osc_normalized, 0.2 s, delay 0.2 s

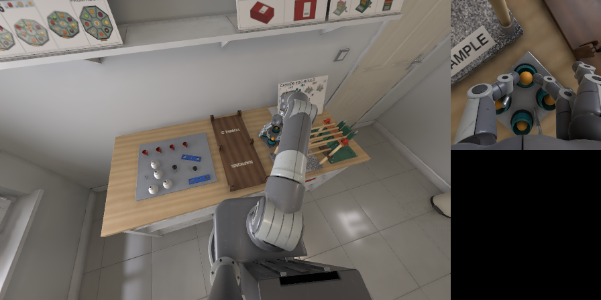R 641 -248 69, -32 17 -93, 46 89 0, 24, tips 0 -25 176, 30 95 176, 0 23 178, -30 95 176. Base. Head -5 57. Camera 10 151 923, 54 -4 -84, -8 -100 0

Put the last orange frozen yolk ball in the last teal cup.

[-0.009, 0.025, 0.113, 0.000, 0.000, 0.000, 0.51, 0.000, -0.035, 0.001, 0.000, 0.048, -0.021, 0.000, 0.033, 0.001, 0.000, 0.054, -0.024, 0.000, 0.000, 0.000, 0.000, 0.000]
